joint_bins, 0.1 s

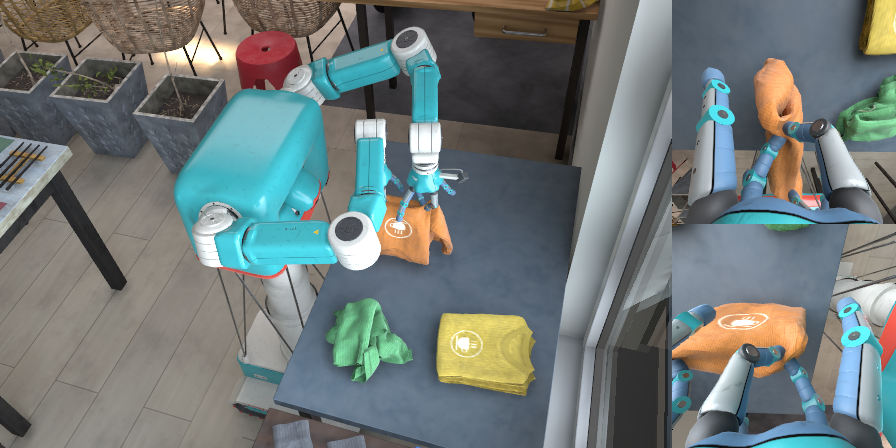R joints 99 19 -64 103 99 -99 -33, 308 34 217, -1 -4 -100, -76 66 -2, 0, tips 0 -7 121, 75 0 122, 0 7 119, -76 0 122. L joints 109 38 -87 95 -69 79 34, 432 48 215, 0 -4 -100, 74 -67 3, 0, tips 0 7 120, 81 0 120, 0 -6 119, -75 0 122. Torso joints 413. Base. Camera 700 -1000 1369, -30 60 -74, 94 32 -12

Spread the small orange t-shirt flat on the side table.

135 127 127 121 133 126 120 0 128 128 128 128 128 128 128 128 128 128 128 128 129 133 130 127 132 129 129 0 128 128 128 128 128 128 128 128 128 128 128 128 129 128 128 128
